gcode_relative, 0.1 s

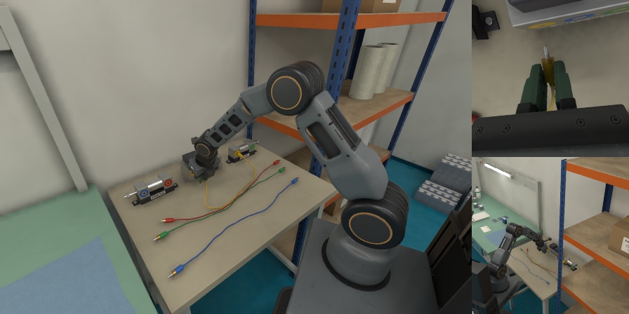R 595 -113 857, 35 -17 -92, -41 -91 1, 13. Base. Camera 162 456 1383, 38 -76 -53, -89 -45 -1

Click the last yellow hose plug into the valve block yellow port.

G91 G1 X5.6 Y-3.0 Z-1.1 A-0.5 B-0.1 C0.0 S0.3
